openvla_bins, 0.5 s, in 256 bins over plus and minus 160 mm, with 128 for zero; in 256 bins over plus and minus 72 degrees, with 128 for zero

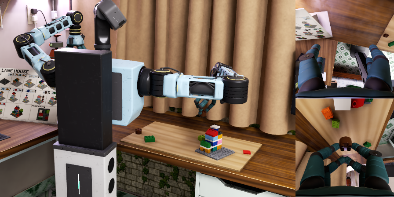R 251 47 1786, -33 75 57, -74 16 -65, 25, tips 19 -18 130, 19 23 131, -19 5 127, -19 -5 127. L -374 -198 1988, -1 96 27, 94 10 -32, 112, tips 19 66 131, 19 -66 131, -19 -66 131, -19 66 131. Base. Camera 1453, 1 -96 -27

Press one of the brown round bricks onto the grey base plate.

176 164 78 129 128 129 23 128 128 128 128 128 128 128 128 128 128 128 128 128 128 128 128 128 128 255 128 128 128 128 128 128 128 128 128 128 128 128 128 128 128
